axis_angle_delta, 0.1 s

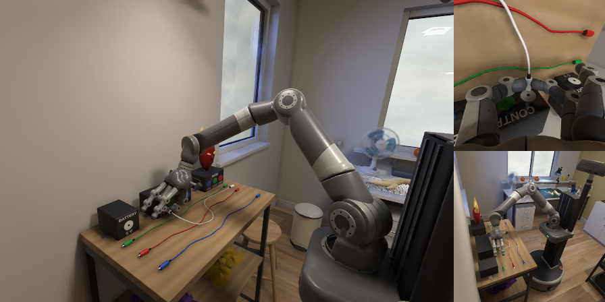R 680 67 890, 11 42 -90, 5 90 42, 5, tips 0 -16 158, 30 97 175, 0 12 161, -30 97 175. Base. Camera 128 614 1342, 47 -85 -25, -87 -50 5

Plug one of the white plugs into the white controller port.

position: 0.6 0.0 0.0; rotation: -0.20 -0.96 -0.22 0.2; gripper: 0.0; thumb: 0.0 2.0 -1.4; index: 0.0 0.0 0.0; middle: 0.0 -3.1 -2.4; ring: 0.0 -0.1 0.1
base: 0.0 0.0 0.0
